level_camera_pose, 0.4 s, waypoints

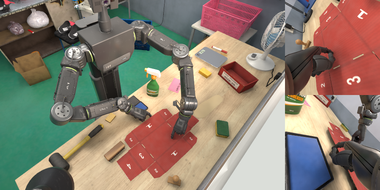R 5 919 533, 16 99 -2, 98 -16 -12, 0, tips 28 65 80, 25 91 102, 5 34 54, -8 32 50, -18 31 46. L 210 899 438, 21 98 6, 55 -17 81, 0, tips 27 -66 79, 25 -92 103, 4 -34 54, -8 -32 50, -18 -32 46. Base. Camera 919, 0 79 61, 100 0 0
R501730383516599498598484488000t500500500i500500500m500500500r500500500l500500500 L553725359521598506555483581000t500500500i500500500m500500500r500500500l500500500 B500500500

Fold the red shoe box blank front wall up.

R507720380516598493590483461000t500501500i500502500r500499501l500500501 L552727360523597509556479580000i505506501l501500500
